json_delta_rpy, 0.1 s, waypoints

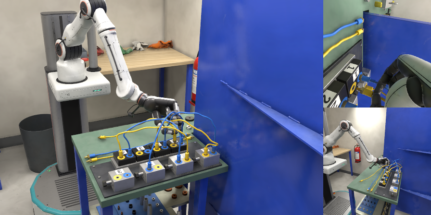R 761 290 118, 88 0 -47, 0 100 0, 0, tips 26 56 155, 26 74 158, 10 65 89, -14 61 79, -31 59 72. Base. Camera 1834 -303 787, -82 40 -41, 43 90 2

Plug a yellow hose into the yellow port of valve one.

{"arm": {"position": {"x": 0.7, "y": 0.5, "z": 0.3}, "rotation": {"roll": 0.5, "pitch": 0.0, "yaw": 0.0}, "thumb": {"thumb_x": 0.0, "thumb_y": 14.0, "thumb_z": -8.0}, "index": {"index_x": 3.0, "index_y": -16.0, "index_z": -10.0}, "middle": {"middle_x": 0.0, "middle_y": 1.0, "middle_z": -2.0}, "ring": {"ring_x": -1.0, "ring_y": 2.0, "ring_z": -2.0}, "little": {"little_x": 0.0, "little_y": 1.0, "little_z": -2.0}}, "base": {"forward": -0.2, "left": 0.1, "turn_left": 0.0}}
